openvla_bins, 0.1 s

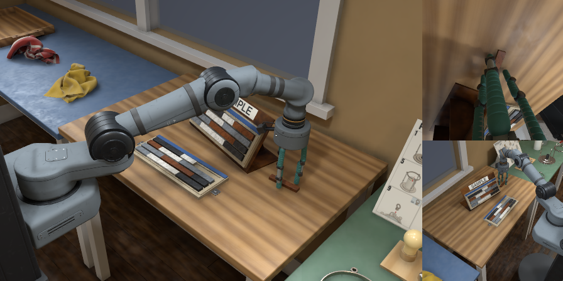R 227 116 1345, -2 83 56, 35 53 -77, 54. Base. Camera 875, 1 -82 -57

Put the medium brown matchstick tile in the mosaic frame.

128 128 128 128 128 128 108 128 128 128
